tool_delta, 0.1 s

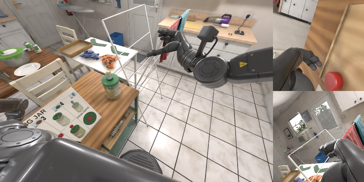R 74 172 382, -82 27 51, 42 -33 85, 96, tips 15 -12 123, 21 106 124, 4 106 125, -13 107 122, -28 104 102. L -679 636 156, 30 89 -34, 76 -1 65, 59, tips 15 -10 124, 24 -84 125, 6 -84 125, -10 -40 66, -21 -39 59. Base. Camera 703, 0 77 64, 100 0 0

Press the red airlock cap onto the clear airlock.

R500500500 L501500504500500500501t500500500i500500500m500500500r500500500l500500500 B500500500
